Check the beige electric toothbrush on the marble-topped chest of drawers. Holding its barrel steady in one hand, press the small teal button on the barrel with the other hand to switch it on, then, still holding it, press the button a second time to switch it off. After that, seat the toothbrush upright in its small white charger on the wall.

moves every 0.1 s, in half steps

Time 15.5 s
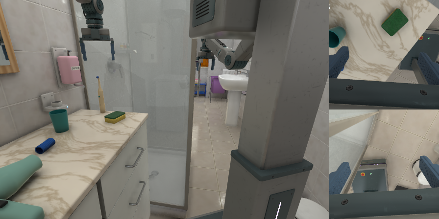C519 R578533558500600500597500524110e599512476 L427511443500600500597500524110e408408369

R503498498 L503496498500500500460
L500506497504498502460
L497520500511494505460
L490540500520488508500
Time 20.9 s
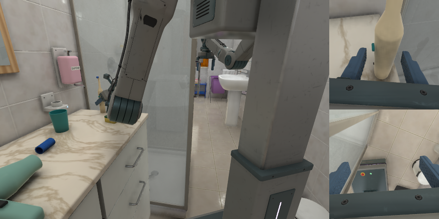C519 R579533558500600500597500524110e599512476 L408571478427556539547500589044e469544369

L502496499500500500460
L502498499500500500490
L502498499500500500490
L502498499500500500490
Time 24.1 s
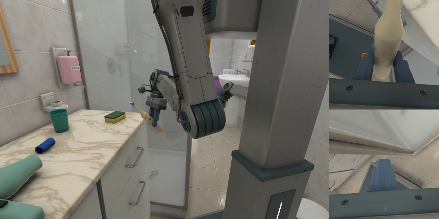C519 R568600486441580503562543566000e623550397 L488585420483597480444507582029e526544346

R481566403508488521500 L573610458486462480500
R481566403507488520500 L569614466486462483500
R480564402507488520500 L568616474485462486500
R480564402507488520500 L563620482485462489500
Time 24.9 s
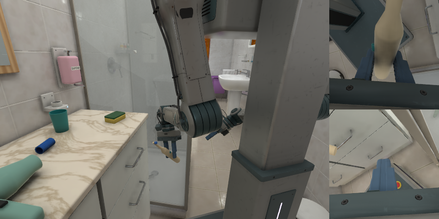C519 R561623454423564499541550576000e623547376 L510626414511592462418530548029e524546352

R472560402508490521500 L552620517480464499500
R468560403507490520500 L553618523481464501500
R465560405508490521500 L556616527482464503500
R457560405509490520500 L561610531482466505500
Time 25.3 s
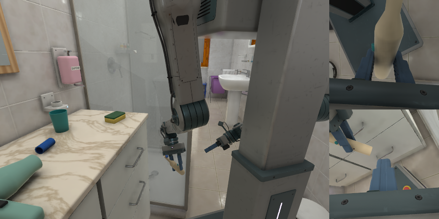C519 R556633438416554497530551581000e621546372 L519646417520587455410534526029e520548368

R449558411511492522500 L564600531483468507500
R438556419511492522500 L557574526486474505500
R429552430511492522500 L545550515491480504500
R434540451508492519500 L526524506
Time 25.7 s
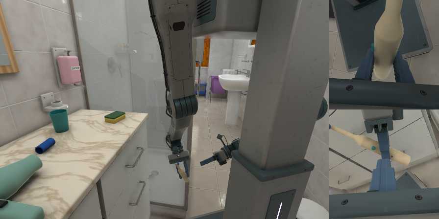C519 R546643425410543496520549585000e615547376 L528661422525583451406533508029e516547389

R445528468508494514500
R466514483
L503498498
hold
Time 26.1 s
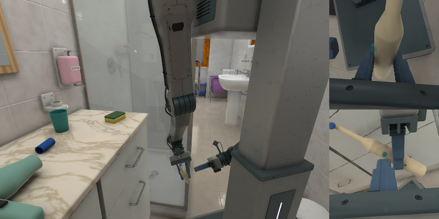C519 R539647421407537495515548587000e610548382 L530662422525583451406532506029e516546392

hold
hold
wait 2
L500500500
hold
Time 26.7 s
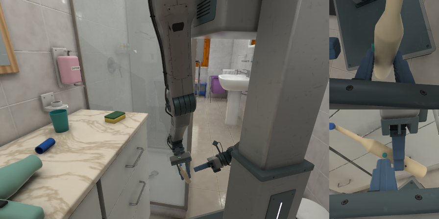C519 R539647421407538495515547587000e610548382 L530662422525583451406532506029e516546392

hold
hold
hold
R483506497
R465516495
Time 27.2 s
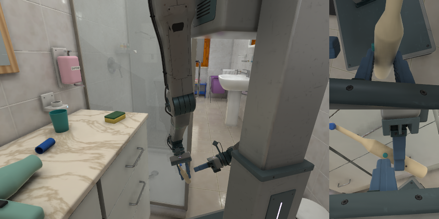C519 R539647421407538495515547587000e609548383 L530662422525583451406532506029e516546393

R454520498
R456520497499500498500
R463516497
R470510496
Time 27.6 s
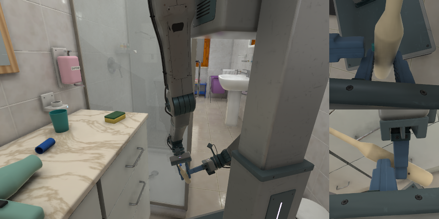C519 R531650420408538495515548586000e604548390 L530662422525583451406532506029e516546393

R482506498500500500500
R495500496
R512492499
R527486500
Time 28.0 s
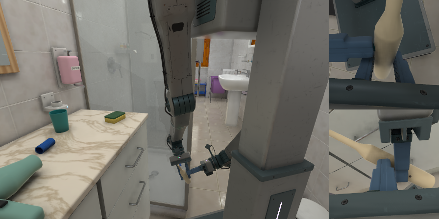C519 R530651420408538495515548586000e603548392 L529662422525583451406532506029e516546392

R533486501
R527488500
R516492501
hold
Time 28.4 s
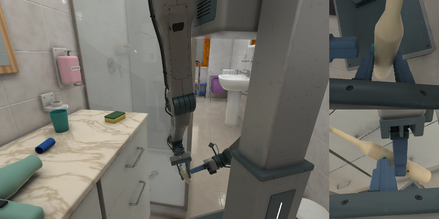C519 R534649421408538495515548586000e606548387 L530662422525583451406532506029e516546392

hold
hold
hold
hold
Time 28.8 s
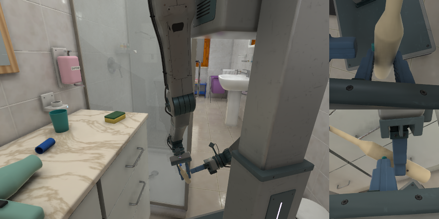C519 R535649421408538495515548586000e606548387 L530662422525583451406532506029e516546393

hold
hold
hold
hold
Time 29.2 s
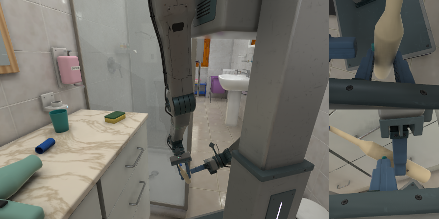C519 R535649421408538495515548586000e606548387 L530662422525583451406532506029e516546393

hold
hold
hold
hold
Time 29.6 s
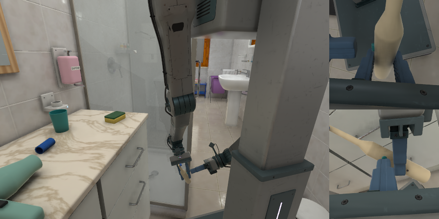C519 R535649421408538495515548586000e606548387 L530662422525583451406532506029e516546393

hold
hold
hold
hold
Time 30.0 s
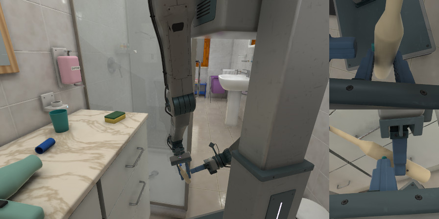C519 R535649421408538495515548586000e606548387 L530662422525583451406532506029e516546393

hold
hold
hold
hold
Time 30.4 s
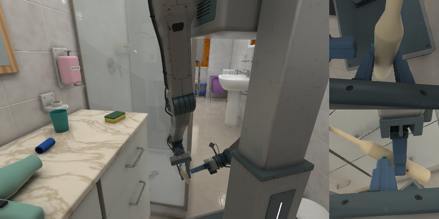C519 R535649421408538495515548586000e606548387 L530662422525583451406532506029e516546393

hold
hold
hold
hold
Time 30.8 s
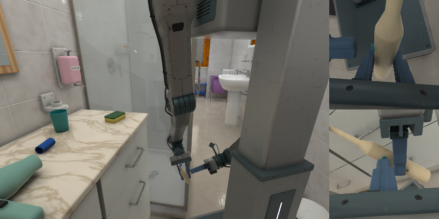C519 R535649421408538495515548586000e606548387 L530662422525583451406532506029e516546393

hold
hold
hold
hold
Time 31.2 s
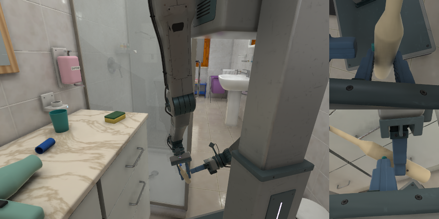C519 R535649421408538495515548586000e606548387 L530662422525583451406532506029e516546393

hold
hold
hold
hold
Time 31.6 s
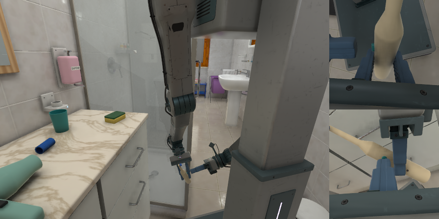C519 R535649421408538495515548586000e606548387 L530662422525583451406532506029e516546393

hold
hold
hold
hold
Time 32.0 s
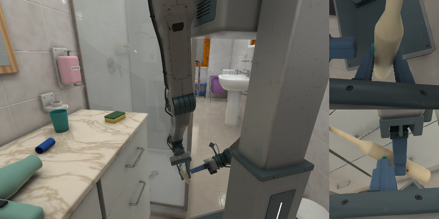C519 R535649421408538495515548586000e606548387 L530662422525583451406532506029e516546393

hold
hold
hold
hold
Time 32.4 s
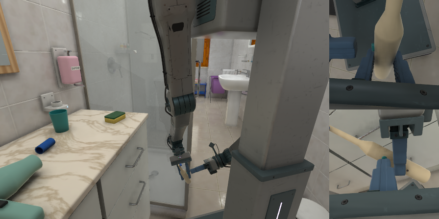C519 R535649421408538495515548586000e606548387 L530662422525583451406532506029e516546393

hold
hold
hold
hold
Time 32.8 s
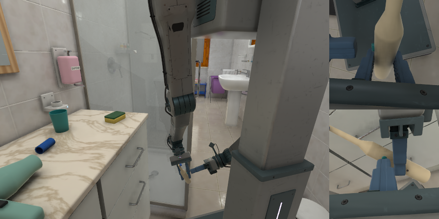C519 R535649421408538495515548586000e606548387 L530662422525583451406532506029e516546393

hold
hold
hold
hold
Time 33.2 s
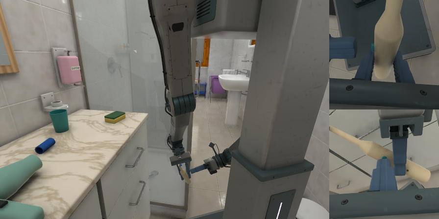C519 R535649421408538495515548586000e606548387 L530662422525583451406532506029e516546393

hold
hold
R486502498
R473508497
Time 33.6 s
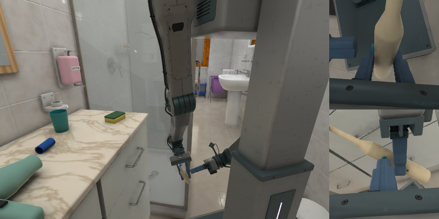C519 R534649421408538495515548586000e606548387 L530662422525583451406532506029e516546393

R468510496
R470510496
hold
R493500497
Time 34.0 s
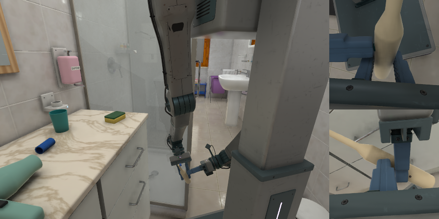C519 R530651420408538495515548586000e602548392 L529663422525583451406532506029e516546392

R512492499
R529486499
R533486501
R527488500
